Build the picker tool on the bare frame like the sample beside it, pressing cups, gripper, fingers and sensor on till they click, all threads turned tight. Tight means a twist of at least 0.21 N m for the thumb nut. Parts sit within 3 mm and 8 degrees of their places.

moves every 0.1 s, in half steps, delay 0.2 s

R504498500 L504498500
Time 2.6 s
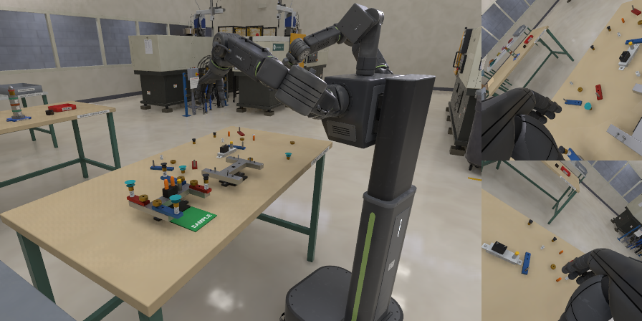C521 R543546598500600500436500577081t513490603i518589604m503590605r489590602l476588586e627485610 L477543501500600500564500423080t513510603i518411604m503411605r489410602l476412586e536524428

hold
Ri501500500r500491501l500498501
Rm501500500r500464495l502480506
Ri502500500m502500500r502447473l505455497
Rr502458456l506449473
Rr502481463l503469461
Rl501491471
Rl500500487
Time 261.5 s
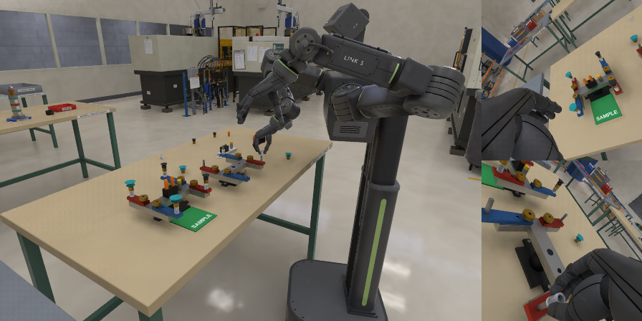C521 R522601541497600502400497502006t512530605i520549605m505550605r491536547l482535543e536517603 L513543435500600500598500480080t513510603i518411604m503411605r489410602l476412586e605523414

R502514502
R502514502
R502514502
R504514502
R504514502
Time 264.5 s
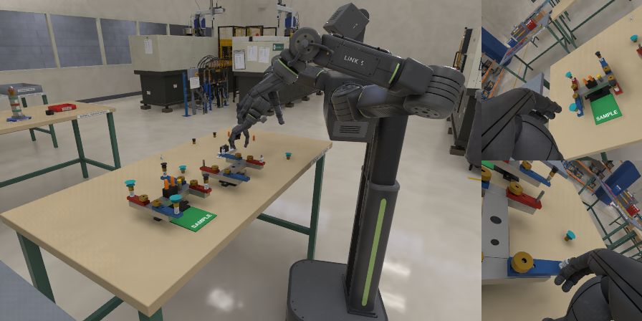C521 R496606574500600500404500471040t512513604i520565605m506565605r491535555l482532550e550523638 L513543435500600500598500480080t513510603i518411604m503411605r489410602l476412586e605523414

R469552547500488502500
R489540520500494502500
hold
hold
hold
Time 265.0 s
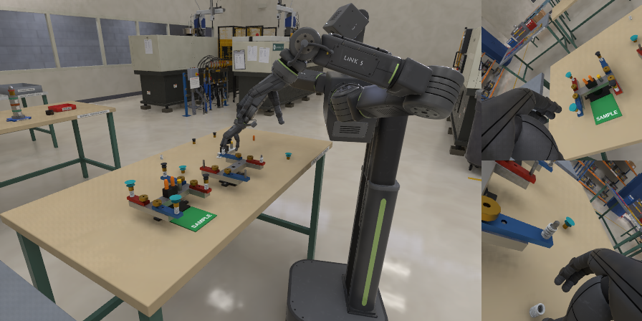C521 R488615587500600500408500460040t512513604i520565605m506565605r491534555l482532550e553534644 L513543435500600500598500480080t513510603i518411604m503411605r489410602l476412586e605523414

hold
R502514502t501505501i500495500m500495500
R502530502
R502544502i500495500m500494500
R502544502t500505500i500495500m500494500
R502538502t500506500i500495500m500494500
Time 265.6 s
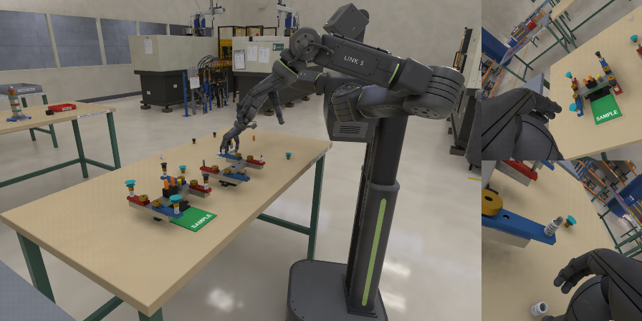C521 R487617587500600500408500460033t513516605i520562605m506562605r491534555l482532550e553536644 L513543435500600500598500480080t513510603i518411604m503411605r489410602l476412586e605523414

R502528502i500495500m500494500
R502516502t500506500i500495500m500494500
Rt500505500i500495500m500494500
Rt500506500i500495500m500494500
Rt500506500i500495500m500494500
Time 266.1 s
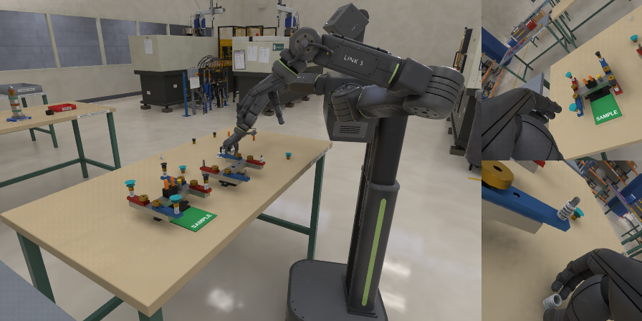C521 R487625587500600500408500460017t513523605i520554605m506553606r491534555l482532550e552542644 L513543435500600500598500480080t513510603i518411604m503411605r489410602l476412586e605523414

Rt500506500i500495500m500494500
Rt500505498i499498499m499498498
Rt501510496i499496498m499497497r500500499l500501499
Rt501515494i498494497m499495496r500500497l501500498
Rl501500498
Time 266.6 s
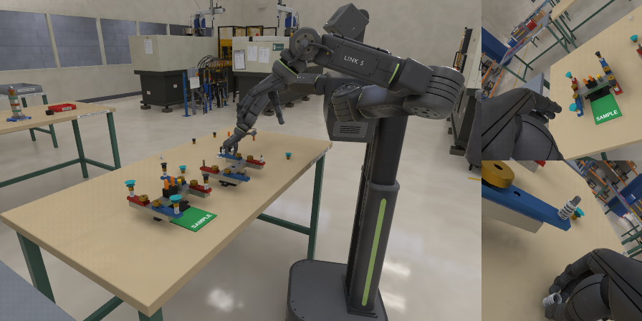C521 R487625587500600500408500460008t513527606i521549606m506546607r491534555l482532550e552542644 L513543435500600500598500480080t513510603i518411604m503411605r489410602l476412586e605523414

Ri498492498l501500498
R504482500t500508498i499493498m500497499r500500498l500500498
R504454500r500500498l500500498e502462500
R502418502r500500498l500500498e514448512
R502390502t500509497i499494498r500500498e520438513
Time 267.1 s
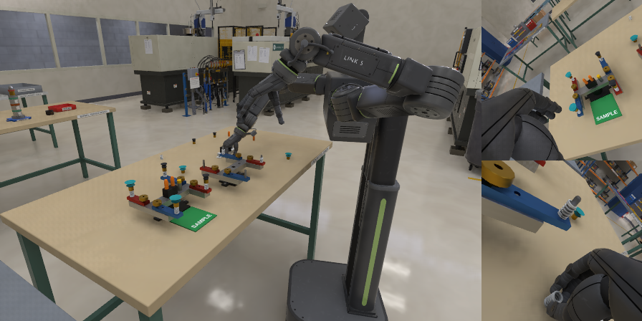C521 R487625587500600500408500460006t513530604i520551606m505546605r492534553l483533547e552542644 L513543435500600500598500480080t513510603i518411604m503411605r489410602l476412586e605523414

R498378488e516442507
R489382464t500510497r500501498l500501499e500440488
R476402435t501511496i498493497m500496498e475450463
R463430407500500502500t501509497r500501498l500501499e452464437
R457456389498500502500i499494498l500501499e437478418
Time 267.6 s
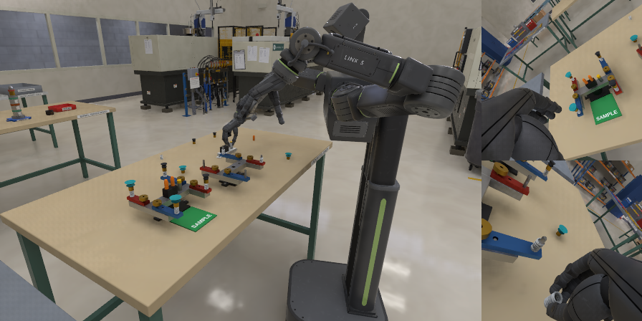C521 R487604585500600500408500460006t513529604i520550606m505546605r492534549l482533545e555530645 L513543435500600500598500480080t513510603i518411604m503411605r489410602l476412586e605523414

R452472379498500504500m500497499r500501499
R452480377l500501499
R452484377498500504500t500511496i498493497m500496498
R452486377498500504500t501512496i498492497m500495498r500501499e447510392
R452486377498500504500t501513496e452512385
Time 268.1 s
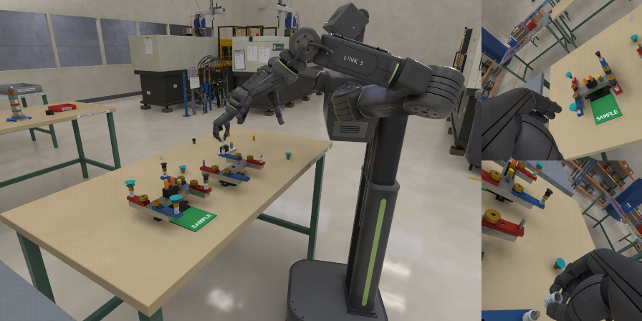C521 R478594566499600500408499460006t513529604i520550605m505546605r492535548l482534543e543525629 L513543435500600500598500480080t513510603i518411604m503411605r489410602l476412586e605523414

R452490375498500504500e460514381
R452494375498500504500
R459508395498500506500
R472528429e484550428
R485534464e489554462
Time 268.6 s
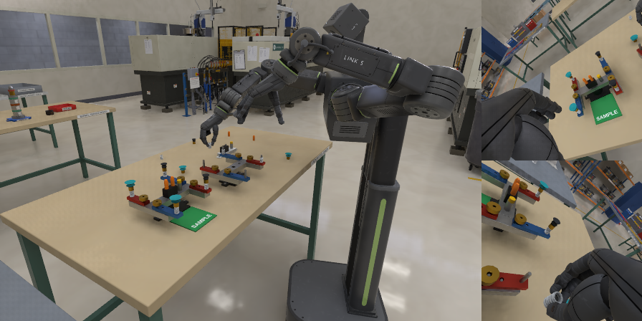C521 R468592540497600499408497460006t513530604i520550605m505546605r492536547l482535543e533528605 L513543435500600500598500480080t513510603i518411604m503411605r489410602l476412586e605523414

R496526488e496536486
R500512500t501510497i499493498m500496498
Rt500508497i499494498m500497498
hold
hold
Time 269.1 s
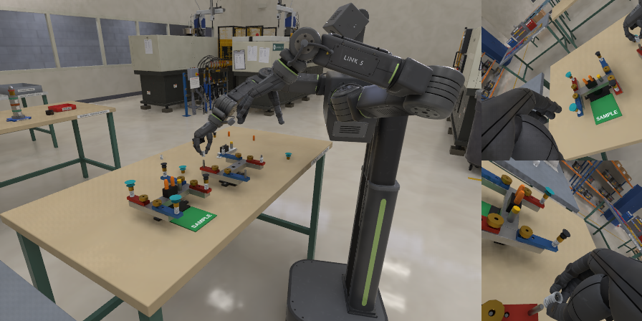C521 R463597527496600499408495460006t513530604i520550605m506546605r492536547l482535543e531535596 L513543435500600500598500480080t513510603i518411604m503411605r489410602l476412586e605523414

R502502502t501509497
R502506504498500498500
R502510504
R502512504498500498500e498520500
R502512502e498524500
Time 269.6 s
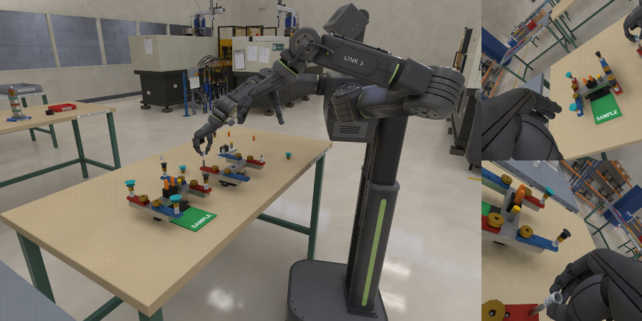C521 R463597527495600498408495460006t512529604i520550605m506546605r492536547l482535543e531536596 L513543435500600500598500480080t513510603i518411604m503411605r489410602l476412586e605523414

R502514502
R502514502
R502514502
R504512502
R504512502
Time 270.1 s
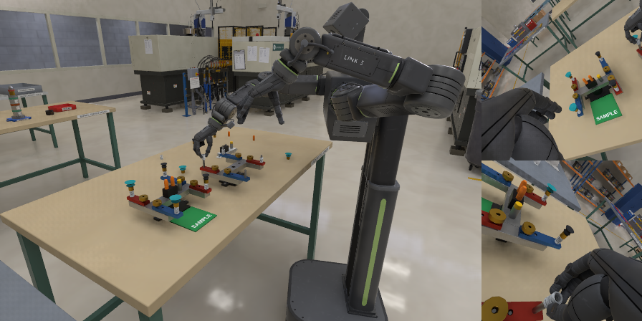C521 R462600528496600498408496460006t513529604i520550605m506546605r492536547l482535543e531539597 L513543435500600500598500480080t513510603i518411604m503411605r489410602l476412586e605523414

R504512502
R502514502
R502514502
R502514502
R502512502e500522498
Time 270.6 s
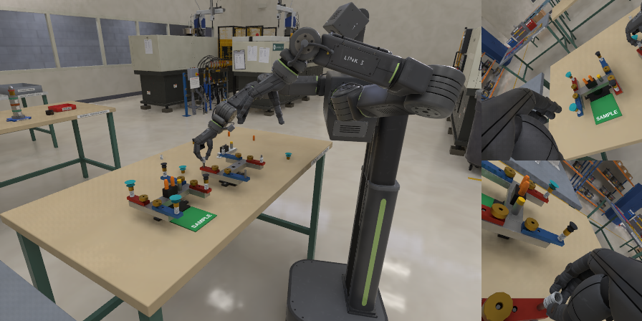C521 R463603528496600498408496460006t513529604i520550605m506546605r492536547l482535543e530541596 L513543435500600500598500480080t513510603i518411604m503411605r489410602l476412586e605523414

R502512502e500522498
R502514502e500528498
R504514504e500526500
R504512504
hold
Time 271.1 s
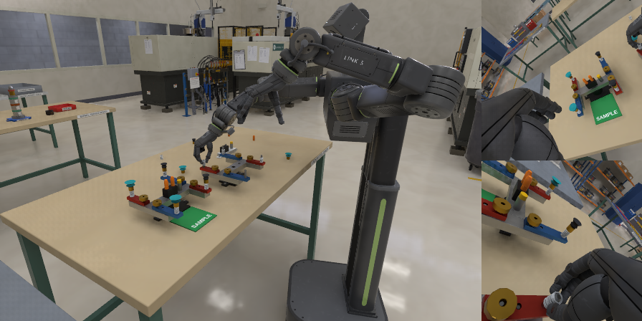C521 R462606528496600498408496460006t513529604i520550605m506546605r492536547l482535543e531545596 L513543435500600500598500480080t513510603i518411604m503411605r489410602l476412586e605523414

hold
R502500502
hold
hold
R502498502t501508498m500498500
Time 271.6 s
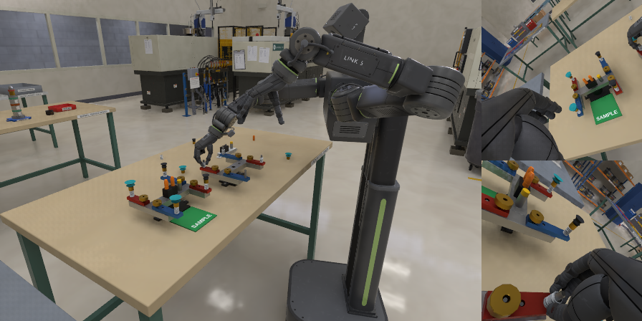C521 R463608528496600498408496460006t513529604i520550605m506546605r492536547l482535543e531547597 L513543435500600500598500480080t513510603i518411604m503411605r489410602l476412586e605523414

R502496502t501504499i499497499m500499500
R502494502t500499500i500501500m500500499
Rm500501499
R502494502t500499500i500502500m500502500
R502490502t500498500i500502500m500503500
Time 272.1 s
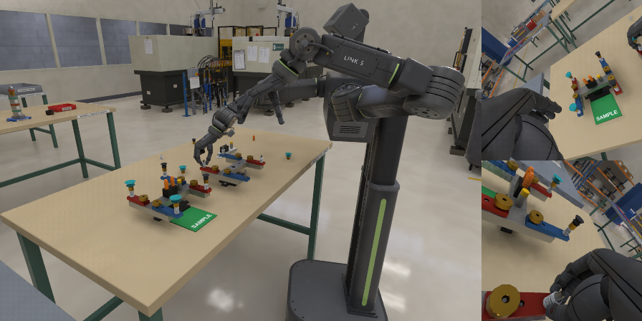C521 R462608528496600498408496460008t513528604i520551605m506547605r492536547l482535543e531547597 L513543435500600500598500480080t513510603i518411604m503411605r489410602l476412586e605523414

R504466502t500496500i500504500m500504500
R506438504t500491500i500509500m500512500r500500503l500499503
R524414515500492500500t500486500i500513500m500516501r500499503
R547410533500482500500t500483500i500516500m500518500r500498506l501498505
R576438554500470500500t500488500i500511500r500499503l500500503e521456599
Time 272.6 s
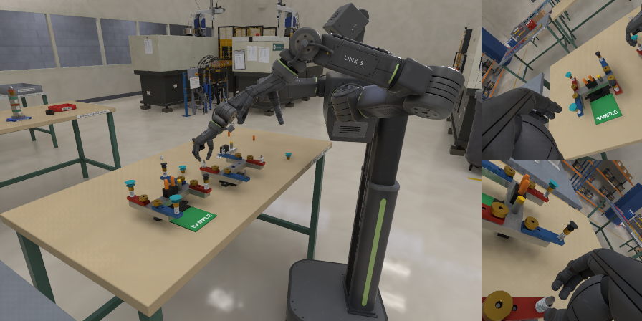C521 R463602528496600497408496460024t513521605i520558605m506556605r492536548l482534544e531545598 L513543435500600500598500480080t513510603i518411604m503411605r489410602l476412586e605523414

R598474571502462500500t500494500r500500503l500500502e532474617
R611506581502458498500r500500502l500500501e542488623
R617524582502456498500l500500501e550504620
R619532582502454498500r500500502l500500501e556510612
R619534582502454498500e563510608
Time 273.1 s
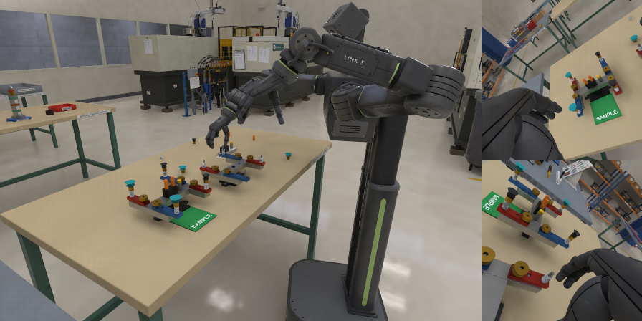C521 R479593540496600498420495440052t513507605i520572605m506571605r492534554l482533548e535537617 L513543435500600500598500480080t513510603i518411604m503411605r489410602l476412586e605523414

R619536582504454498500r500500501l501499501e565508596
R619536582502454496500l501499501
R619536582502454496500
R619536582502454496500
R617536582502454498500
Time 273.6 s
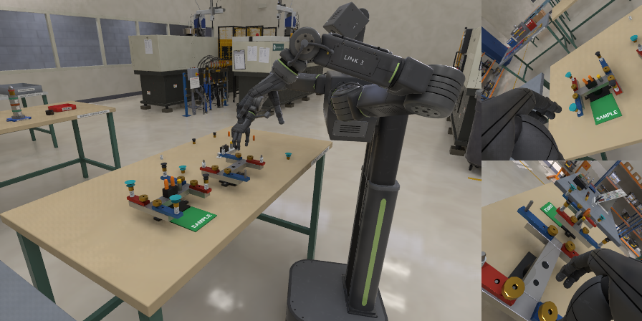C521 R503600557497600498443497418052t513507605i520572605m506571605r492534555l482533550e549539640 L513543435500600500598500480080t513510603i518411604m503411605r489410602l476412586e605523414

R617534582502456498500
R617536582502456498500
R619536580502454498500
R619536580502454498500
R619534580502454496500
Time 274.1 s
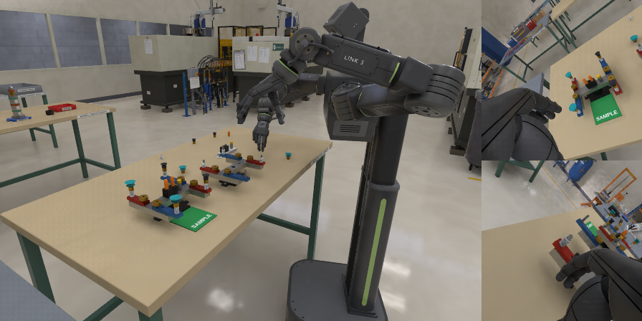C521 R527607574498600499472498404052t513507605i520572605m506571605r492534555l482533550e568542656 L513543435500600500598500480080t513510603i518411604m503411605r489410602l476412586e605523414

R617534582502454496500
R615534578502454496500
R598530567500462498500
R578524554500470498500
R549514532500480498500
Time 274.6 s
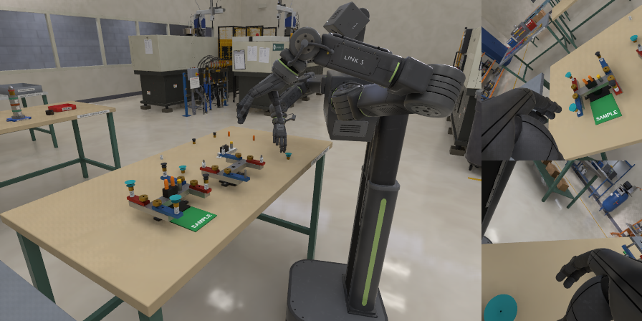C521 R548614589499600500501500400052t513507605i520572605m506571605r492534555l482533550e591546665 L513543435500600500598500480080t513510603i518411604m503411605r489410602l476412586e605523414

R527508517
hold
hold
hold
hold
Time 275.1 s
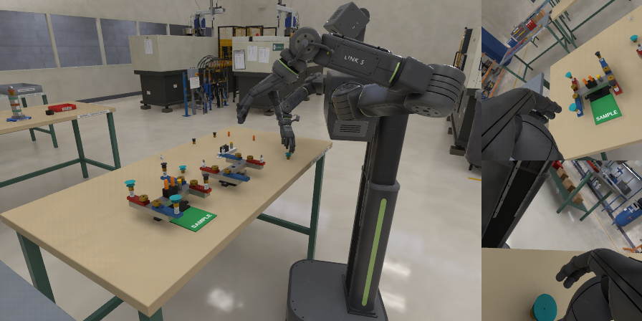C521 R558617596500600499515499401052t513507605i520572605m506571605r492534555l482533550e601546667 L513543435500600500598500480080t513510603i518411604m503411605r489410602l476412586e605523414

R500516502t500504500i500495500m499495501
R498530504
R498544504t500504500i500495500m500495500
R498544504t500504500i500495500m500494500
R500538502t500504500i500495500m500495500
R502528502t500504500i500495500m500495500
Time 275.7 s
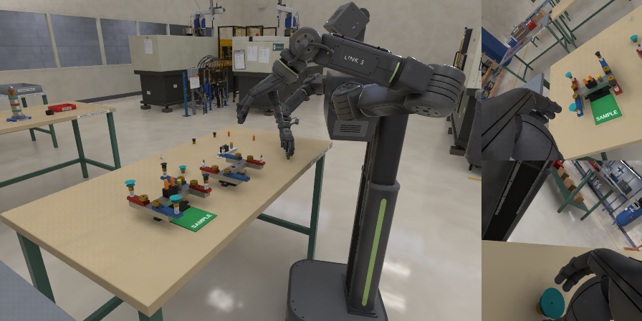C521 R558622596500600500515500401042t513511605i520566605m505566605r492534555l482533550e599547666 L513543435500600500598500480080t513510603i518411604m503411605r489410602l476412586e605523414

R502516500t500504500i500494500m500494500
Rt500505500i500494500m500494500e492496500
R502502500t500505500i500494500m500494500
Rt500505500i499494500m500494500
Rt500505500i499494500m500494500
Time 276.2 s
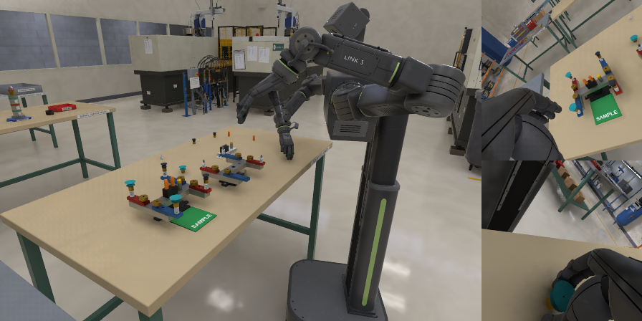C521 R558627596500600500515500401027t513517605i520557605m505557606r492534555l482533550e597549666 L513543435500600500598500480080t513510603i518411604m503411605r489410602l476412586e605523414

Rt500505500i500494500m500494500
Rt500505500i500494500m500494500
Rt500505500i500494500m500494500
Rt500502499i500498499m500499499
Rt500508498i499496498m500498498
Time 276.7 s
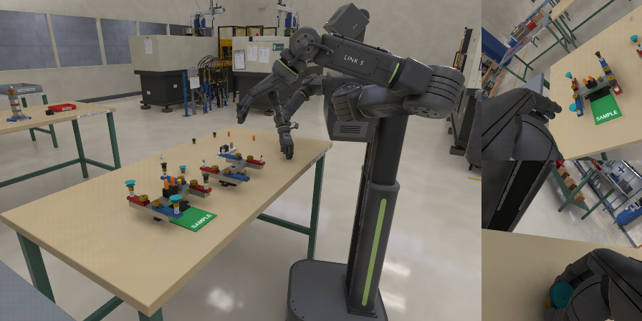C521 R558627596500600500515500401014t513523605i520550606m505548606r492534555l482533550e597548666 L513543435500600500598500480080t513510603i518411604m503411605r489410602l476412586e604523414

R502482500t501514496i498494497m500496497r500500497l500500498
R502450500t501515496i498493498m500493497
R492418494500502500500i499493498l501500498
R475396481500506500500r500500498l501500498
R451402464500512500500m499494497r500500498
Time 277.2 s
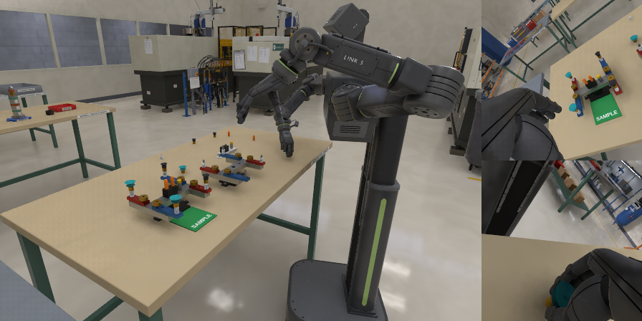C521 R558622596500600500515500401010t513525604i520549605m506547605r492534553l482533548e598548666 L513543435500600500598500480080t513510603i518411604m503411605r489410602l476412586e604523414

R424424442500516500500r499500498l500500498
R404450427498520500500e383478476
R391470417498522500500r500500498l500500498e367478460
R387482415498524502500
R387488415498526502500
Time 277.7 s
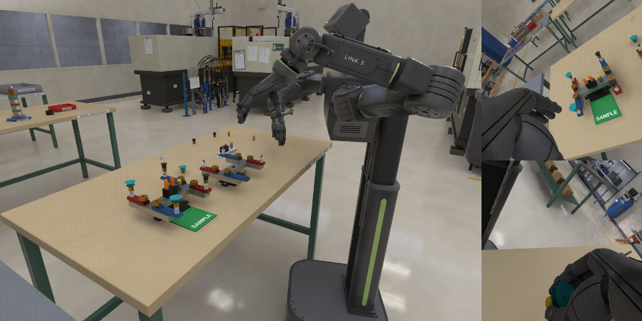C521 R544606587500600500505500400009t513525604i520548605m505547605r491534550l482533546e589543665 L513543435500600500598500480080t513510603i518411604m503411605r489410602l476412586e604523414

R387488415496526504500t502513496i498493497r500501498l500501499
R387488413496526502500
R385490414496524502500e398488423
R385490414498524502500
R385490416498524504500
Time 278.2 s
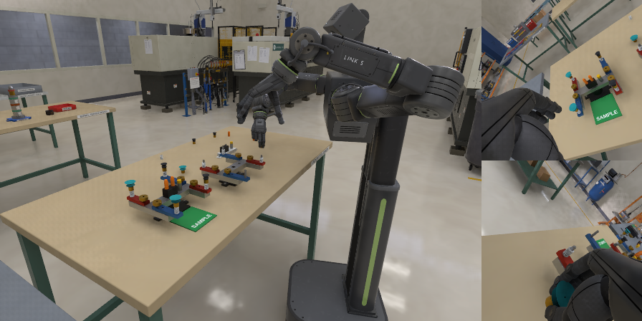C521 R520603569500600499488499401009t513526604i520548605m505547605r492535548l482534544e563540653 L513543435500600500598500480080t513510603i518411604m503411605r489410602l476412586e604523414

R385488416498526504500
R385488416498526504500
R385488416496526504500e433504400
R385490416496524502500e437504390
R385490416496524502500
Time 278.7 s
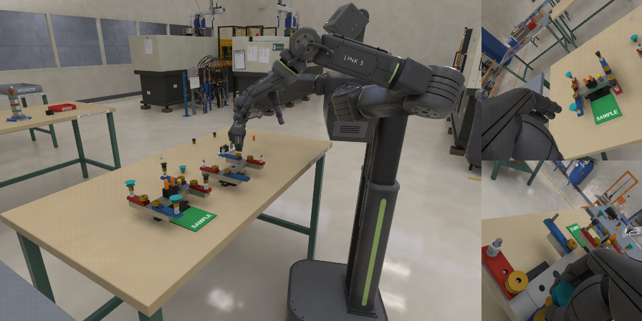C521 R496601551499600498471498404009t513526604i520549605m505547605r492535548l482534544e545539635 L513543435500600500598500480080t513510603i518411604m503411605r489410602l476412586e605523414

R385488416498526504500
R385488416498526504500
R398490423498524504500
R414492437498520504500
R443494458498514504500
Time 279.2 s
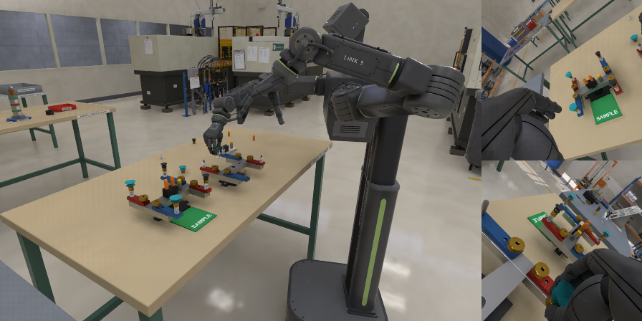C521 R472599533499600497454496411009t513526604i520549605m505547605r492535548l482534544e533541611 L513543435500600500598500480080t513510603i518411604m503411605r489410602l476412586e605523414

R469496479
hold
hold
hold
hold
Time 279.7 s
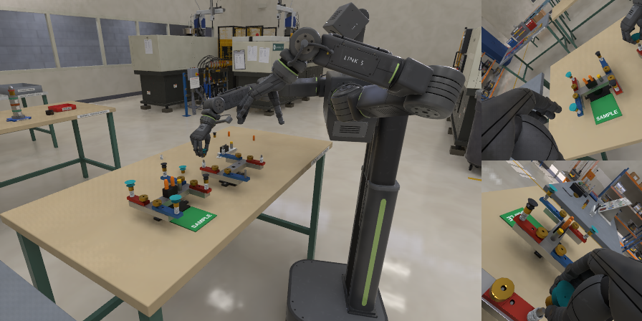C521 R462598526497600496448495415009t513526604i520549605m505547605r492535548l482534544e530544595 L513543435500600500598500480080t513510603i518411604m503411605r489410602l476412586e605523414

R502500500
R502504502502500506500
R504508504502500510500t500512497r499501499l500501499
R506510508502500514500
R508512508502500514500
